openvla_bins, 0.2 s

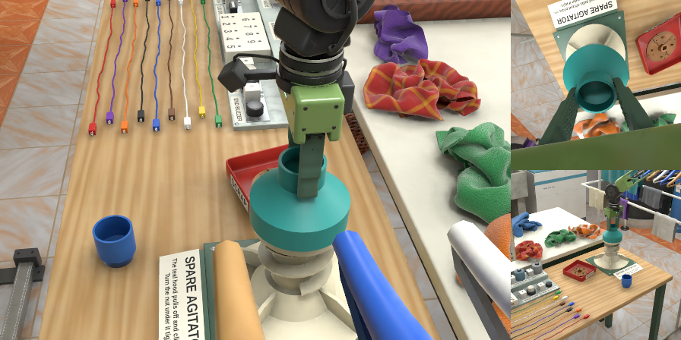R 55 6 674, -1 77 64, -12 -63 76, 55. Camera 665, 1 -77 -64

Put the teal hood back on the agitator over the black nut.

128 133 132 128 128 128 110
